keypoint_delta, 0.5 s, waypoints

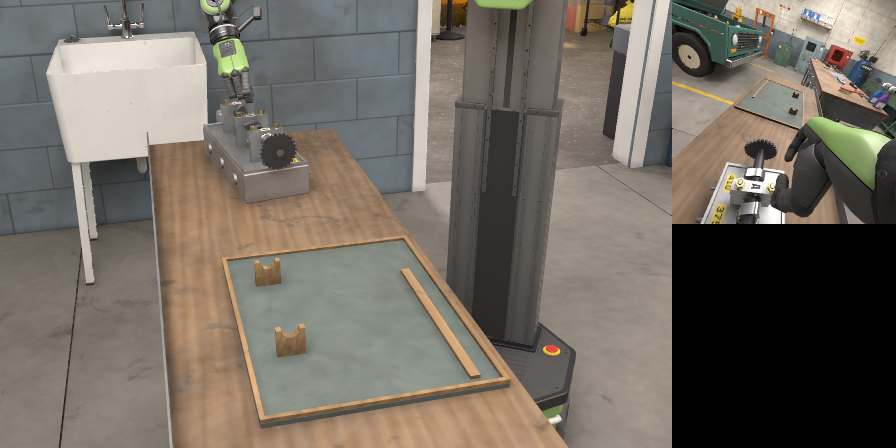R -191 496 1663, 24 97 2, 10 0 -99, 10, tips 17 29 107, 17 65 108, 7 43 74, -10 40 66. Base. Camera 1562, -1 43 90, 100 1 0

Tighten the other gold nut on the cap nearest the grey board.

R502446501497501506498501497t499500500i500500500m500500500r500500500 B500500500
